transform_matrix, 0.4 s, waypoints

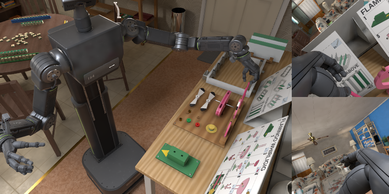R 345 -408 385, 67 70 -24, 73 -58 35, 81, tips 13 -10 103, 18 89 104, 3 90 105, -11 90 102, -24 88 86. L 589 550 248, 5 -5 -100, -97 -24 -4, 18, tips 13 -24 105, 20 -55 105, 5 -55 105, -9 -33 55, -18 -33 50. Base. Camera 868 -386 981, -54 47 -70, 69 73 -4
right matrix: -0.109 0.734 0.671 0.345 0.409 -0.582 0.703 -0.408 0.906 0.350 -0.237 0.385; gripper: 0.081; thumb: 0.013 -0.010 0.103; index: 0.018 0.089 0.104; middle: 0.003 0.090 0.105; ring: -0.011 0.090 0.102; little: -0.024 0.088 0.086
left matrix: 0.241 -0.969 0.055 0.589 -0.968 -0.244 -0.055 0.550 0.067 -0.040 -0.997 0.248; gripper: 0.018; thumb: 0.013 -0.024 0.105; index: 0.020 -0.055 0.105; middle: 0.005 -0.055 0.105; ring: -0.009 -0.033 0.055; little: -0.018 -0.033 0.050
base: 0.000 0.000 0.000

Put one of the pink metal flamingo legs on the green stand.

right matrix: -0.110 0.733 0.671 0.345 0.408 -0.582 0.703 -0.408 0.906 0.351 -0.236 0.385
left matrix: 0.226 -0.974 0.000 0.587 -0.974 -0.226 -0.001 0.566 0.001 0.000 -1.000 0.213; gripper: 0.019; index: 0.020 -0.055 0.106; little: -0.018 -0.033 0.051
base: 0.000 -0.001 0.000
